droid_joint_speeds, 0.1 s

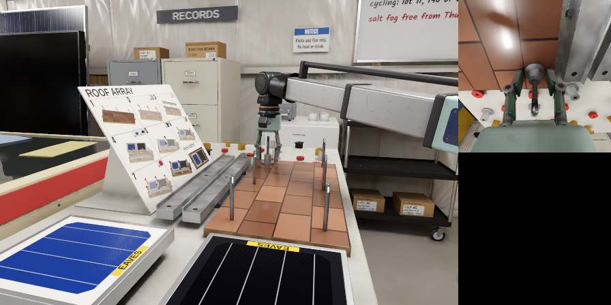R joints -49 97 170 178 0 -97 49, 580 602 922, 0 0 -100, 0 100 0, 44. Torso joints 557. Base. Camera -409 461 1157, 94 26 -22, 26 -96 0

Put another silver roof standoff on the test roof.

[0.00, 0.10, 0.005, 0.006, 0.00, -0.10, 0.00, 0.55, 0.000, 0.000, 0.000, 0.00]
